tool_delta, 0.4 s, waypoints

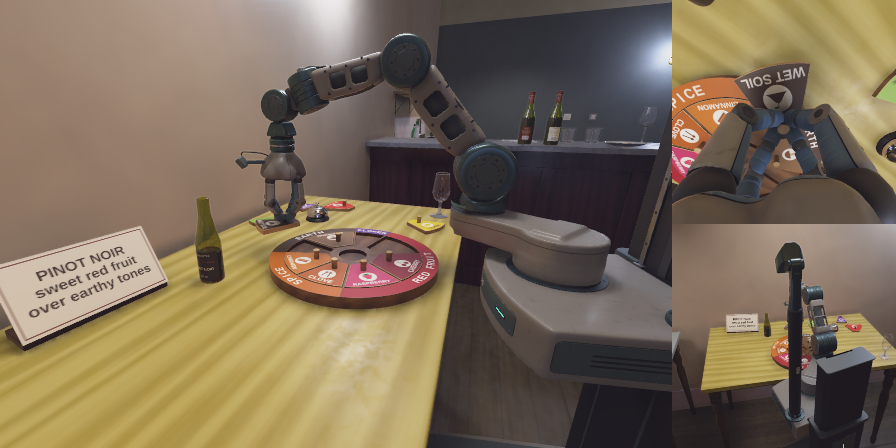R -132 236 805, -2 100 2, 55 0 84, 7, tips 0 -13 157, 12 0 157, 0 13 157, -15 0 157. Base. Camera 342, 0 31 95, 100 0 0

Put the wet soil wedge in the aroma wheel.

R435513503499498567493t500513493i481500488m500479488r519500489 B500500500
